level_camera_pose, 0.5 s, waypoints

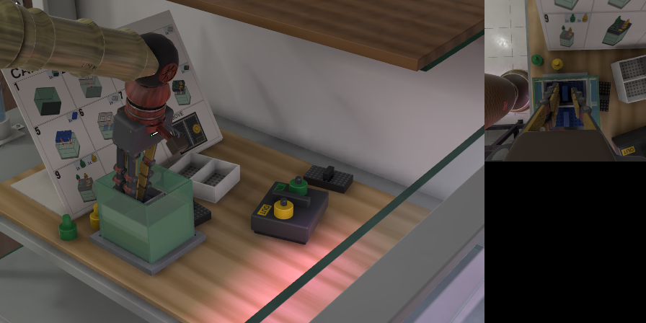R -191 728 1150, -19 97 16, 64 -1 77, 27. Base. Camera 1681, 0 50 87, 100 0 0
R452682537481597516564499577027 B500500500

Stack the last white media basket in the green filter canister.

R453665538482597517565499576032
